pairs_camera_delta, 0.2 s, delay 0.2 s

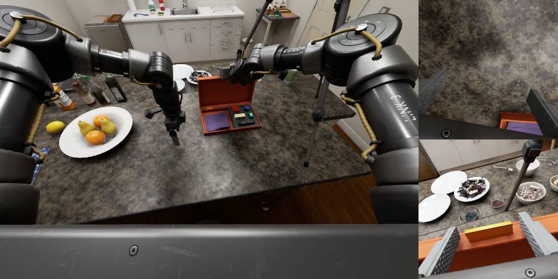R 96 -341 713, -14 -43 89, 99 -13 9, 80. L -140 -32 631, 1 59 81, -3 -81 59, 110. Base. Head 0 54. Camera 602, 0 -59 -81

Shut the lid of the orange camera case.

R: position x=+0 y=+1 z=+0 rotation rx=+0.1 ry=-0.1 rz=+0.0 grip=-40 | L: position x=+0 y=+0 z=+0 | base forward=+0 left=+0 turn_left=+0.0
